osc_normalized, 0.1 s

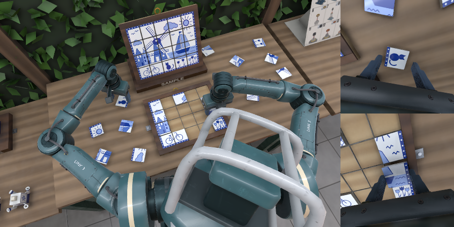R 393 -102 44, 0 0 -100, 18 -98 0, 54. L 511 302 38, 0 -1 -100, 35 94 0, 69. Base. Camera 2 99 864, 44 -1 -90, -11 -99 -4

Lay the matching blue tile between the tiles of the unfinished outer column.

[-0.019, 0.007, 0.000, 0.001, 0.002, -0.023, 0.16, 0.023, -0.004, -0.001, 0.000, 0.002, -0.022, -0.26, 0.008, -0.043, 0.025]
